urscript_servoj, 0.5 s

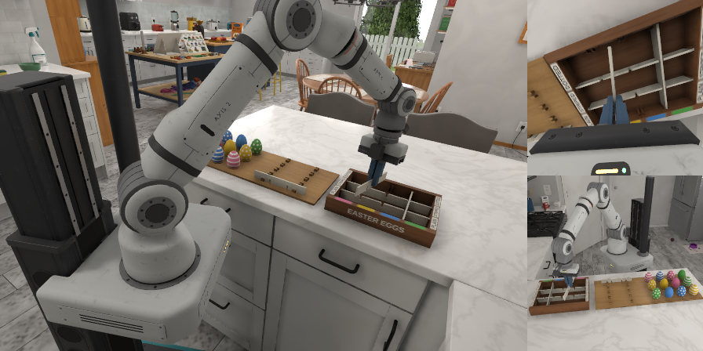R joints -35 34 88 -2 62 -18, 536 325 79, -4 -6 -100, 81 -59 1, 3. Torso joints 508. Base. Camera 322 -434 475, -11 87 -48, 99 15 6
servoj([-0.6118, 0.6019, 1.5287, -0.0362, 1.0769, -0.3056])
rq_move(247)
set_torso([0.508])
set_base([0.000, 0.000, 0.0000])

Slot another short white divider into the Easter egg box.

servoj([-0.5619, 0.6750, 1.3974, -0.0509, 1.1401, -0.5771])
rq_move(254)
set_base([0.000, 0.000, -0.0004])
